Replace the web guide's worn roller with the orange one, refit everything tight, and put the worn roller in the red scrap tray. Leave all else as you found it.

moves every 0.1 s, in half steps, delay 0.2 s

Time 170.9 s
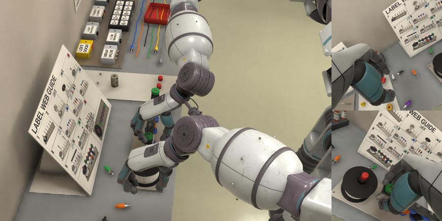C542 R496775534499600499400499508045t523529653i535593655m510597657e524700645 L492747462500600501600500492044t521474653i530410655m506410654e602678381

R429498503i499491499m500499500e497490495
R445498464i500498499e483492461
R475502442i500501500e478502444
R492502433m500501500e478510437
R509500433t513506500e482510439
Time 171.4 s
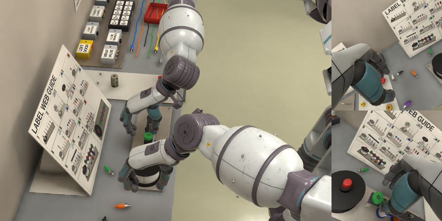C542 R485775538501600500400501509041t514525653i533586654m509587654e525697650 L492747463500600500600500492044t521474653i530410655m506410654e602678381

R545500449t516514500e488512454
R569504483t507509499e497512488
R558504530t500502500e510508529
R527498565t497499500e520496559
R511500583e526490574
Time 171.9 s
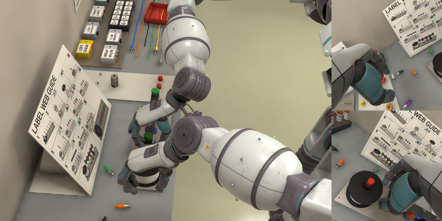C542 R494775527500600500400500508039t525530653i534588655m509590655e522700639 L492748462500600501600500492044t521474653i530410655m506410654e602678381

R491502572m499487497e524490563
R452502544i498491499e514488534
R431498504i498491499m500499500e498490496
R445500464i500498500e484498462
R473502440m500502501e478504444
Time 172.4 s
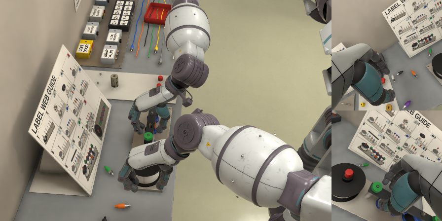C542 R490775542500600500400500509038t522528653i534588655m509586654e527698653 L492747463500600500600500492044t521474653i530410655m506410654e602678381

R491500431i500501500e477508436
R511498435t513507501i500501500e479510440
R545498449t515515501e488512457
R560502476t506509500e496512479
R524502501t500501500e503504500
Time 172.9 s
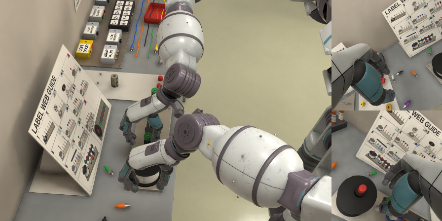C542 R487775528500600500400500508042t521525653i533587655m509588655e522698641 L492747463500600500600500492044t521474653i530410655m506410654e602678381

R485504522t498499500
R480502538t497498500
R495502539
R502500530
R502498514
